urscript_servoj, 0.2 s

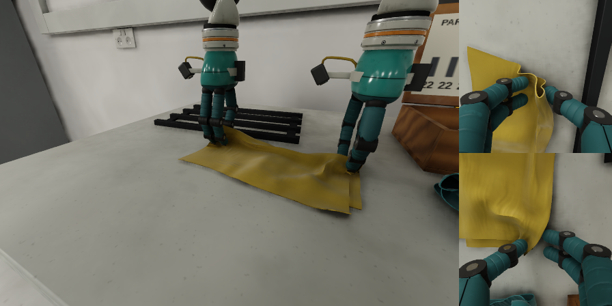R joints 121 36 -107 86 111 -63 66, 509 -24 26, 0 1 -100, 100 0 0, 18, tips 0 -18 145, 12 16 146, -12 17 147. L joints 124 60 -119 99 -71 57 53, 508 203 29, 1 0 -100, 100 1 1, 17, tips 0 18 145, 12 -16 147, -12 -17 146. Torso joints 441. Base. Head 25 26. Camera 188 39 161, 81 38 -44, 42 -91 0
servoj([2.1042, 0.6326, -1.8649, 1.4945, 1.9338, -1.1036, 1.1574]) # right
rq_move(219) # right
set_thumb([0.000, -0.018, 0.145]) # right
set_index([0.012, 0.016, 0.146]) # right
set_middle([-0.012, 0.017, 0.147]) # right
servoj([2.1565, 1.0543, -2.0770, 1.7337, -1.2324, 0.9973, 0.9203]) # left
rq_move(220) # left
set_thumb([0.000, 0.018, 0.145]) # left
set_index([0.012, -0.016, 0.147]) # left
set_middle([-0.012, -0.017, 0.146]) # left
set_torso([0.441])
set_base([0.000, 0.000, 0.0000])
set_head([0.4359, 0.4537])

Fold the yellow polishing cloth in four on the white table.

servoj([2.1046, 0.6343, -1.8644, 1.4949, 1.9341, -1.1043, 1.1565]) # right
rq_move(218) # right
set_index([0.012, 0.017, 0.146]) # right
rq_move(218) # left
set_index([0.012, -0.017, 0.147]) # left
set_middle([-0.012, -0.018, 0.147]) # left
set_head([0.4355, 0.4522])
